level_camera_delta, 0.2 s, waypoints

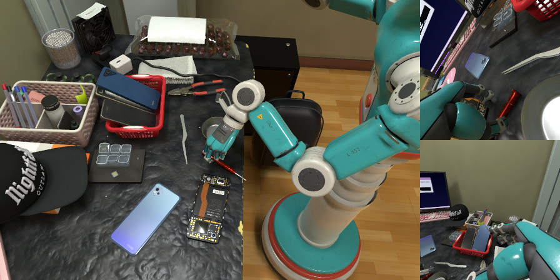R 66 325 687, -17 61 -77, -98 -5 17, 63, tips 10 -8 81, 14 69 82, 3 70 83, -8 70 80, -19 69 68. L 24 603 417, 0 100 0, 72 0 70, 19, tips 10 -17 82, 15 -45 83, 4 -45 82, -7 -27 44, -14 -26 40. Camera 632, 2 80 60, 100 -2 0

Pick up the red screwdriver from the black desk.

R500500500500500500500 L500501500501501500501t500500500r500500500l501500500
